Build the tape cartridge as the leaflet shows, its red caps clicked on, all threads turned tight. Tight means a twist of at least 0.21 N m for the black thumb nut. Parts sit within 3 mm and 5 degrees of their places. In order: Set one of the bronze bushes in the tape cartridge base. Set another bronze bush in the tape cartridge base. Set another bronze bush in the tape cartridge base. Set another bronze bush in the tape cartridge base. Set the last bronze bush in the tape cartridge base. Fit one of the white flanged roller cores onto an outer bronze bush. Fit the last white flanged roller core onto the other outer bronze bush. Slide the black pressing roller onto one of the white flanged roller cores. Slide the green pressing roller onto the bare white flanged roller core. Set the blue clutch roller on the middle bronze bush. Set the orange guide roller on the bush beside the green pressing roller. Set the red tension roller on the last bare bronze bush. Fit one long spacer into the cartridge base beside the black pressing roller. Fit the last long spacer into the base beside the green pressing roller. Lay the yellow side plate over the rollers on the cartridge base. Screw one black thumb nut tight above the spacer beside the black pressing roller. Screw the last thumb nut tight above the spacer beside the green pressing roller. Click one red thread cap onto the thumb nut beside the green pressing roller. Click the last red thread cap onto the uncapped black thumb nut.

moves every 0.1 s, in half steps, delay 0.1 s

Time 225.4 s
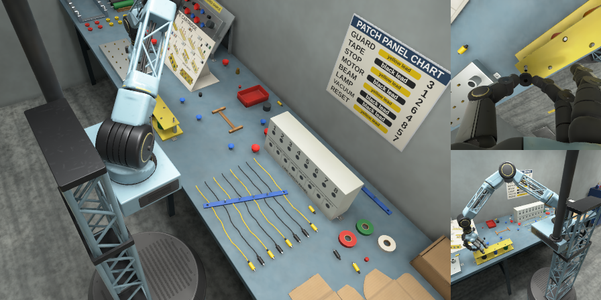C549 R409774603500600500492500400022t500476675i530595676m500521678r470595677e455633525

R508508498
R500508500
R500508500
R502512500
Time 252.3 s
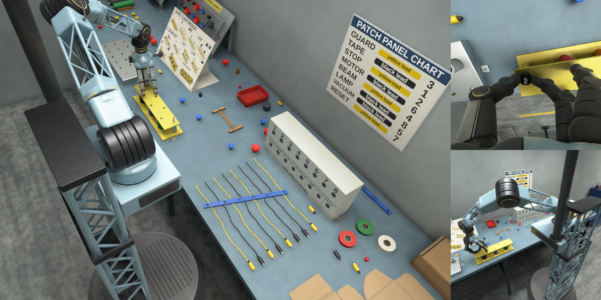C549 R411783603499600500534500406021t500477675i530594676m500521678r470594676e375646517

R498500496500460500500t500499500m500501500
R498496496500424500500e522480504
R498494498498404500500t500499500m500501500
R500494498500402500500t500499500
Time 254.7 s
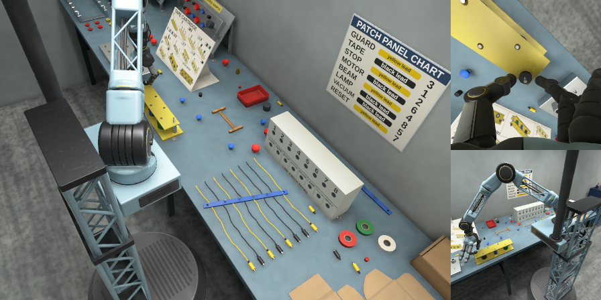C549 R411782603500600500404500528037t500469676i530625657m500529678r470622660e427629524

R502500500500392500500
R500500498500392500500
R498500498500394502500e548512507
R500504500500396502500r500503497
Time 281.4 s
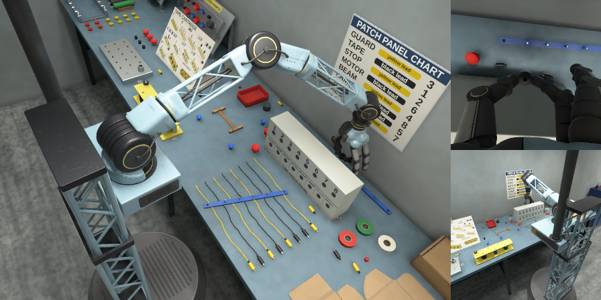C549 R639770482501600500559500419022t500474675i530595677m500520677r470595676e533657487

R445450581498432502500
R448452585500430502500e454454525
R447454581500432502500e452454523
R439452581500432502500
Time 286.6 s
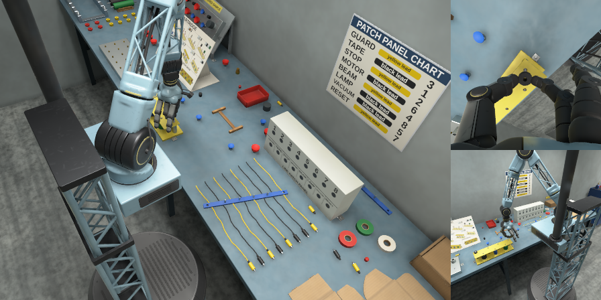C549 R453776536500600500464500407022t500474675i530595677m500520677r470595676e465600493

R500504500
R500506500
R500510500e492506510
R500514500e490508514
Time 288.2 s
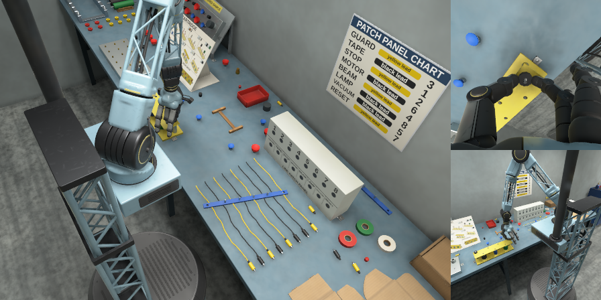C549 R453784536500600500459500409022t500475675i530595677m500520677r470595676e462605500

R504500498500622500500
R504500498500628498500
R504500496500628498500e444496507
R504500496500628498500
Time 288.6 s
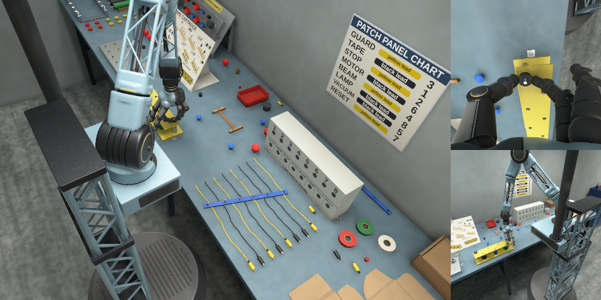C549 R454784537500600500405500470022t500475675i530595677m500521677r470595676e454605502

R504500494500626500500
R502500494500626500500
R502500494500628500500e450502507
R500500494500628500500
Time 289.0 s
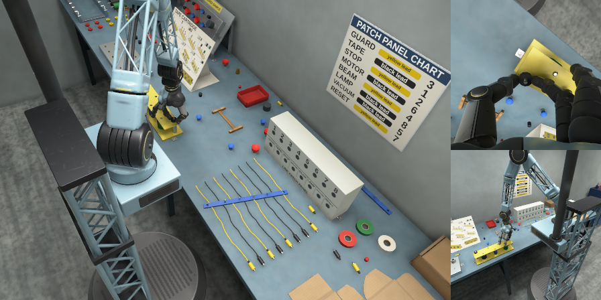C549 R454784537500600500411500546022t500475675i530595677m500521677r470595676e446604503

R500500494498626500500
R498500494498626500500
R498500494500628500500
R498500494500626498500e434510507
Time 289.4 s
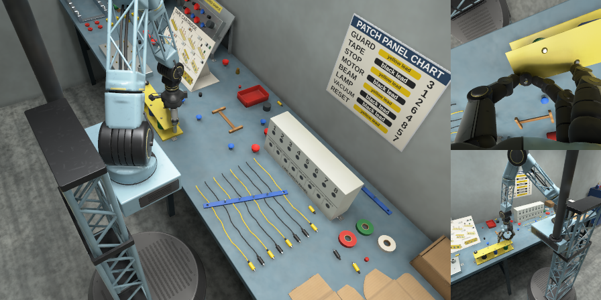C549 R454784537500600500492500600022t500475675i530595677m500521677r470595676e436605504

R498500496500624500500
R496500498500622500500e428516509
R498500498500618500500
R496500498500612500500
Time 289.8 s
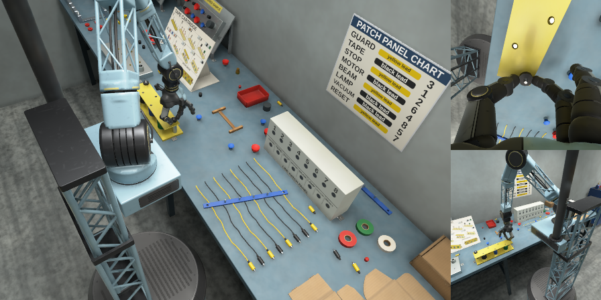C549 R454784536500600500572500569022t500476675i530595677m500521677r470595676e424607506

R498500500500608500500
R498500500500604500500e436524505
R498500500500602500500
R498500500500598500500
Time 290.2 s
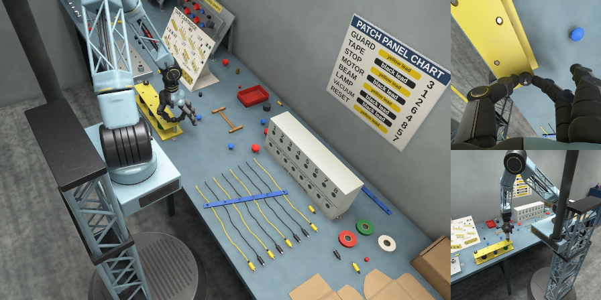C549 R454784536500600500600500500022t500475675i530595677m500521677r470595676e411611507

R500500500500596500500e448524505
R500500500500594500500
R500500500500594500500e454526503
R502500500500594500500
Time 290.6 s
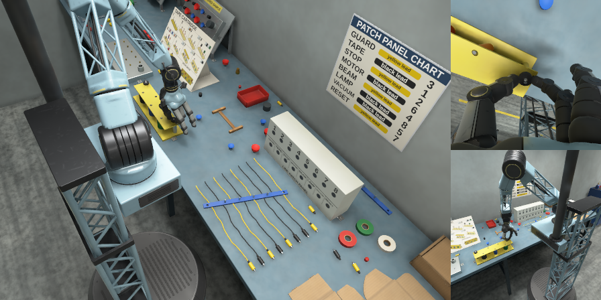C549 R454784536500600500577500436022t500475675i530595677m500521677r470595676e400616508

R502500500500592498500
R502500500500590498500e462524501
R502500500502584500500
R502500500502554500500
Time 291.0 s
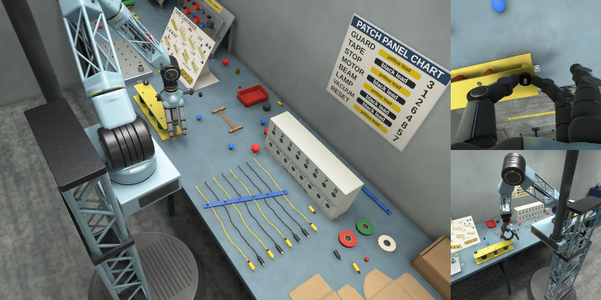C549 R454784536500600499522499402022t500475675i530595677m500520677r470595676e391621509

hold
hold
hold
R504498498t500504499m500494498
R504496498500492500500t500499500m500499500
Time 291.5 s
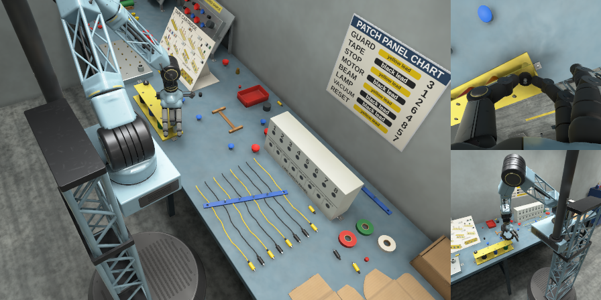C549 R454784536500600500506500400022t500475675i530595677m500520677r470595676e389622509

R504494500500462500500m500501500e510492498
R504494500500428500500
R502492500500410500500t500499500m500501500
R500494498500406500500e536472493
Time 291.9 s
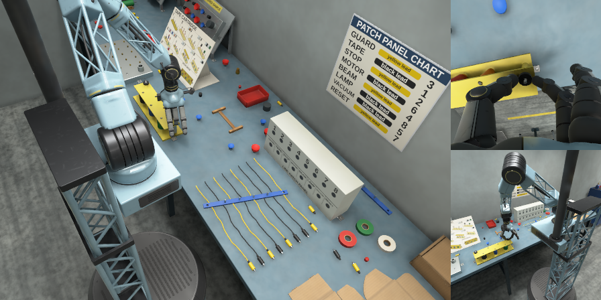C549 R454783536500600500530500405026t500473675i530595677m500522678r470595676e392620508

R500494498500406500500t500496500m500503500
R500496498498406500500
R500496500498406500500i500510495m500505500r500510495
R500498500500404500500t500499500i500517491m500504500r500519490e546476497
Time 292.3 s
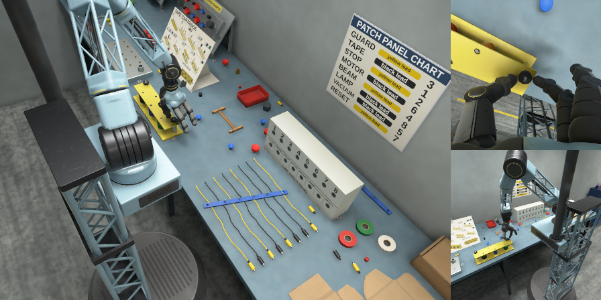C549 R454782536501600500588499452032t500470675i530595677m500525678r470595676e400615507

R500498500500402502500i500521487r500523486
R500500500500402502500i500519487m500502500
R502500500500400500500t500499500r500511491e554480493
R500498498500396500500i500509493r500509492
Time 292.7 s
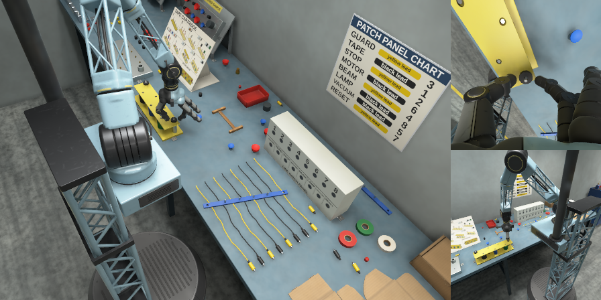C549 R454782536500600500598500520036t500469675i530618663m500529678r470616665e411610506

R498498500500392500500
R500498500498390502500i500503497r500505496
R502500500498386502500r500505496e554486495
R500500500500382500500
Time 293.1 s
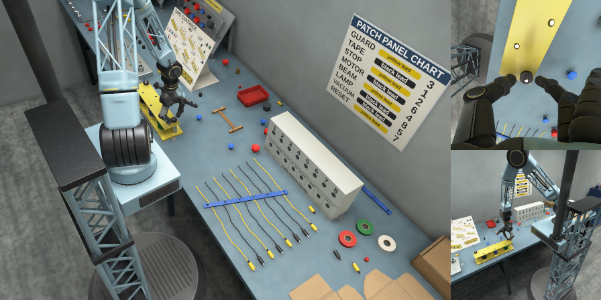C549 R454781536501600500563500578037t500468675i530623659m500529678r470621660e422606504

R500500498500378500500i500504497r500501498
R502498500500378502500r500501499
R502498500500376502500i500503497r500502498
R500498500500376500500i500501499r500505496e546494495
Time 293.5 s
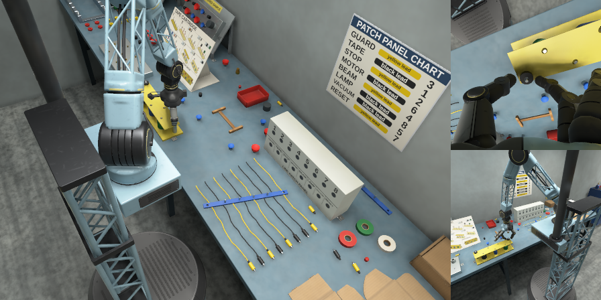C549 R454781536500600500471500596037t500468675i530624657m500529678r470622660e434604502

R498498498500376500500r500504496
R498500500500376500500r500502498
R502500500500376500500
R502500500500376500500
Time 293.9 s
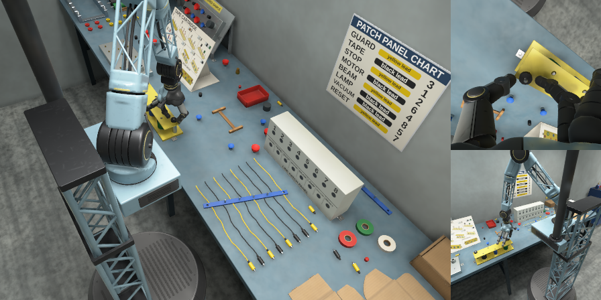C549 R454781536501600500407500536037t500468675i530625657m500529678r470625656e444603501

R500498500498376500500e542500493
R500502500498378500500
R500506500500378500500t500501500m500499500
R500510498500376502500t500504500m500496500
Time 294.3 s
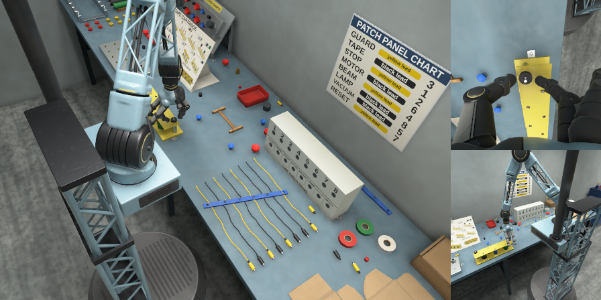C549 R454781536501600500409500459037t500468675i530625657m500529678r470625657e453603500

R502510498500384502500e546512501
R502506500500426500500m500496500e526506500
R498500502500472500500t500504500m500496500
Rm500496500
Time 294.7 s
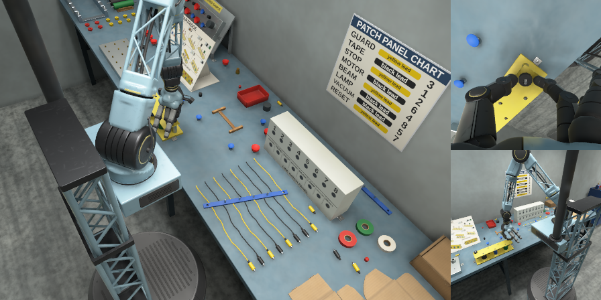C549 R454783536500600500462500407031t500471675i530625657m500526678r470625657e462605500

R502500500500510500500t500504500m500496500
R500500498500550500500t500499500m500499500
R498500498500596500500t500503499i500497502m500494498r500497502
R500500498500622500500t500506498i500493506m500489496r500493506
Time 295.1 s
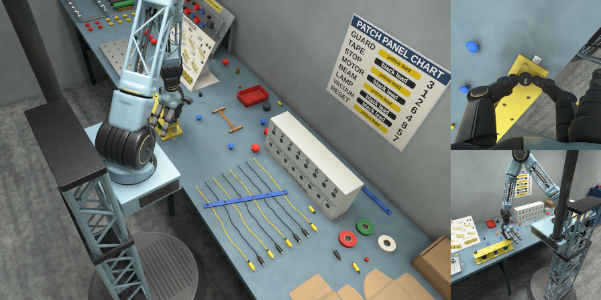C549 R454783536500600499444500417026t500473676i530625657m500523678r470625657e461605500

R502500500500626500500t500509497i500493506m500486495r500493506e444496509
R502500500500626498500i500492506m500488496r500492506
R500500500500624498500t500508498i500492506m500487496r500492506
R502500498500624500500i500492506r500492506
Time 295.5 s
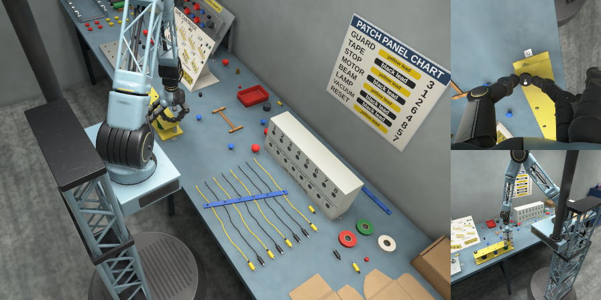C549 R454783536500600500400500493023t500475675i530616664m500521677r470616664e451604502

R502500498500624500500i500492505r500492505
R502500498500624500500i500492505m500486495r500492505
R500500498500624498500i500492505r500492505
R500500498500624500500i500492505r500492505
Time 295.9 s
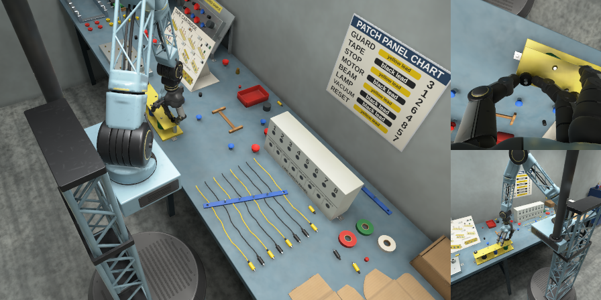C549 R454783536500600500433500574023t500476675i530607670m500522678r470607670e442604503

R500500498500624500500i500492505r500492505e444506507
R502500498500624500500
R500500496500624500500
R502500496500622500500
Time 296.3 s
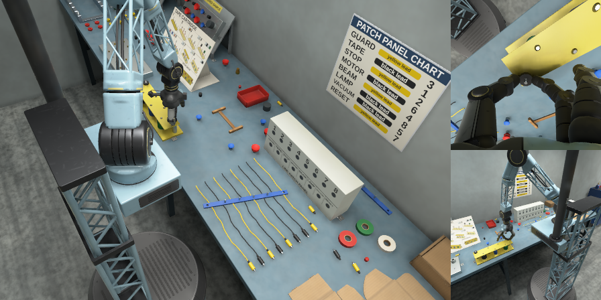C549 R454783537500600500505500600022t500476675i530599675m500522678r470599675e432605504

R502500496500620500500
R500500496498616498500e428520509
R500500496498610500500e426522509
R500502496500606500500
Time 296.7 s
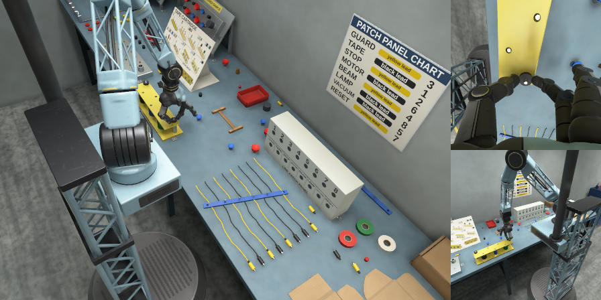C549 R454783537500600500585500553022t500476675i530598675m500522678r470598676e420608506

R500500496500602500500
R500500496500600498500e440524503
R500502496500596498500
R500500496500596500500
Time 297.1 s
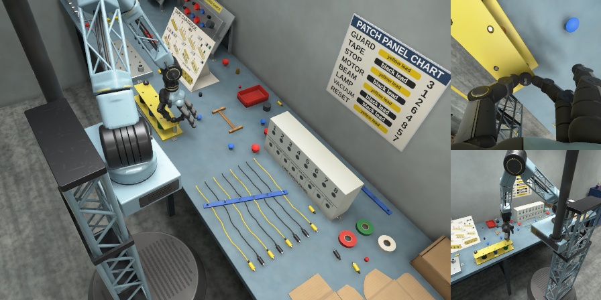C549 R454783537500600500600500491022t500475675i530598675m500521677r470598676e408612507

R500500496500594500500e448526505
R500500496498594500500
R498502498498592498500
R500502498500590500500e458526501
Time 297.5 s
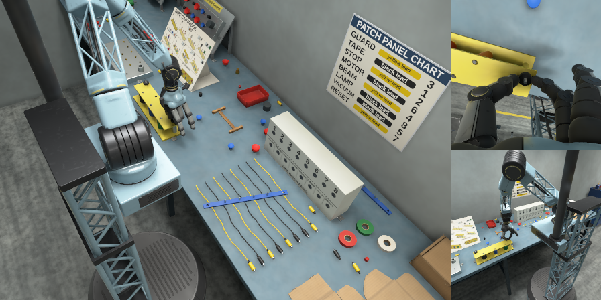C549 R454783536500600500565500424022t500475675i530598676m500521677r470598676e397617508

R498500498500590500500
R498500498500584500500
R500502498500554500500
hold
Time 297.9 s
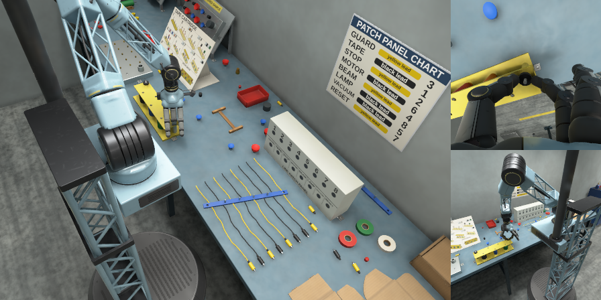C549 R454783536500600500515500401022t500475675i530598676m500520677r470598676e390622508

hold
R500500500
Rt500507498m500491497
Rt500502499m500497499
R500498498500494500500t500499500m500501500
R500494498498464500500e504492496
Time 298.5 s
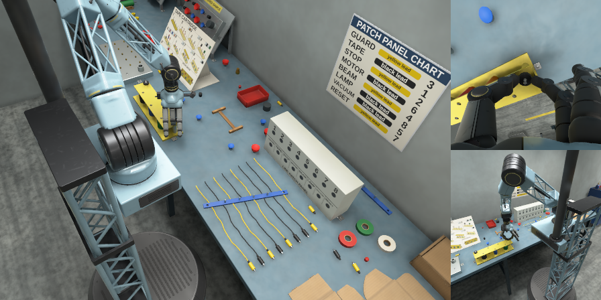C549 R454783536500600500506500400023t500474675i530598676m500521677r470598676e389622508

R500492498498430500500t500499500
R500492500500410500500t500499500m500501500e530476495
R502494500500406500500t500497500m500503500e536472495
R502494500500406500500t500495500i500509495m500507500r500509495
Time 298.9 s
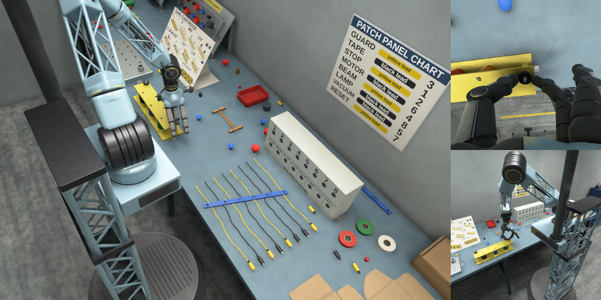C549 R454782536500600500546500411025t500473676i530598676m500522677r470598676e393619507

R500496500500406500500t500496500i500515491r500515491e542474495
R500498500500406500500i500520487r500519487
R500500500500404500500i500517487r500517487
R500500500500404502500m500501500r500512490e550478495
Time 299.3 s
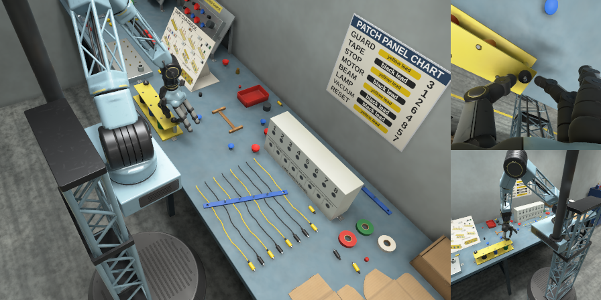C549 R454781536501600500592499460036t500469676i530611668m500528677r470611668e401613506

R500498498500402502500i500507494r500508493
R500498498500398500500i500505496r500505496
R500498500500396500500
R500500500498392500500
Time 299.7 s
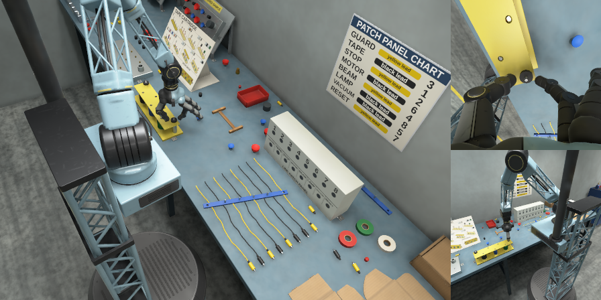C549 R454781536501600500596499530037t500468676i530623658m500529677r470623658e413609505

R500500500498390500500e556486497
R500500500500388502500
R500500500500384502500e560488495
R502500500500378502500
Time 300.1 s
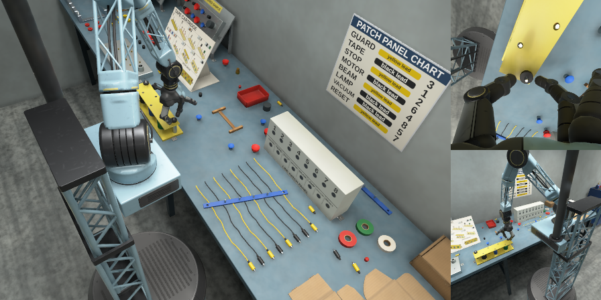C549 R454781536501600500546500589037t500468676i530624657m500529677r470625657e425605504

R500498500500376500500
R500498500500376500500
R502500498500376500500
R500500498498376500500
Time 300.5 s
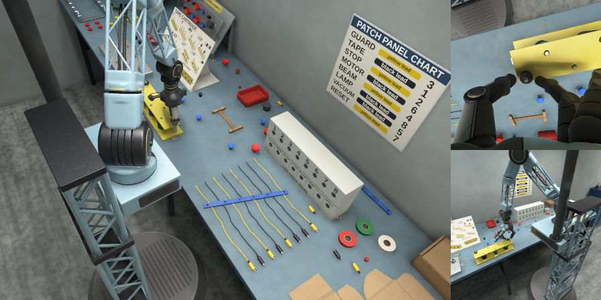C549 R454781536501600500470500596037t500468676i530624657m500529677r470625657e436603502

R500500500498376500500e542498495
R500498500500376502500
R500500500500376502500
R502500500500376500500e542500495
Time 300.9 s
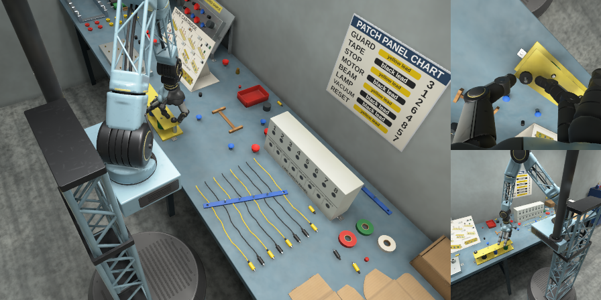C549 R454781536501600500407501536037t500468676i530624657m500529677r470625657e446603501

R500504500500376500500
R498506500500378500500t500501500
R502510500500378500500t500505500m500496500e546510501
R502510500500384500500e542512501
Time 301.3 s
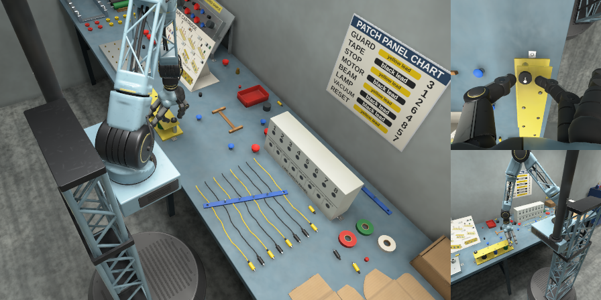C549 R454782536501600500414500449037t500468676i530624657m500529677r470625657e456603500

R500506500500426500500e528508501
R500500500500472500500t500504500m500496500
R500498498t500504500
R500500498500510500500t500504500m500496500
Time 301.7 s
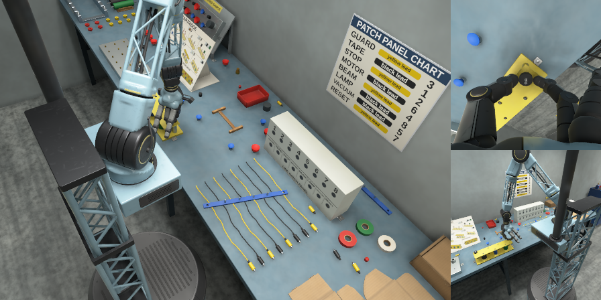C549 R454783536501600500464500407028t500473676i530624657m500525677r470625657e462605500

R500500498500552500500t500499500m500496501
R500500498500596500500t500502499m500497499r500499501
R500500500500620500500t500506498i500496504m500492497r500494505e452496509
R500500500500626500500t500511497i500493506m500488495r500493506
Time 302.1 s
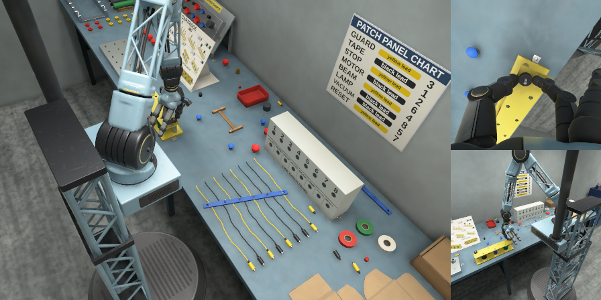C549 R454783536501600500435500424025t500473676i530624657m500522678r470625657e458604500

R500500500500626500500i500493506r500492506
R500500498500624500500t500510497i500492506m500487496r500492506
R500500498500624500500i500492506r500492506
R500500500500624500500i500492506r500492505e450500507
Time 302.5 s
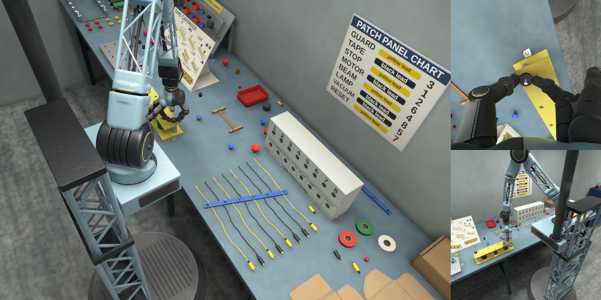C549 R454783536500600500400500504023t500476676i530617663m500522677r470616664e449604502

R500500500500624500500i500492505m500486495r500492505
R500500498500624500500i500492505r500492505
R502500498500624500500i500494504r500492505
R502500498500624498500i500493504r500492505
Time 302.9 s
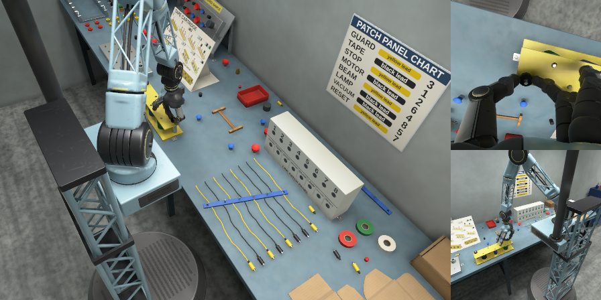C549 R454783536500600500441500581022t500476675i530607670m500522678r470607670e440604504

R500500498500624498500r500491504
R500500498500624500500i500497501e436512507
R502500498500622500500i500497501r500495502
R502500498500620500500
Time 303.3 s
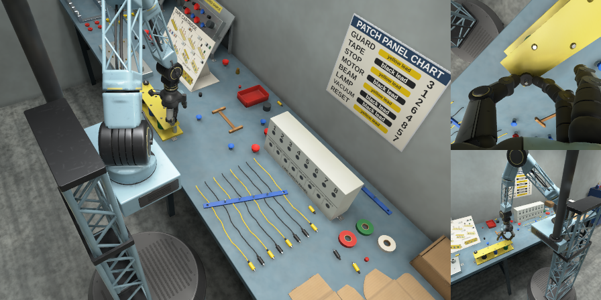C549 R454783536500600500527500596022t500477675i530601674m500523678r470596675e429606505

R502500498500614498500i500496502m500485495
R502500496500610498500i500496502
R502500496500606500500e438522507
R502500496500602500500
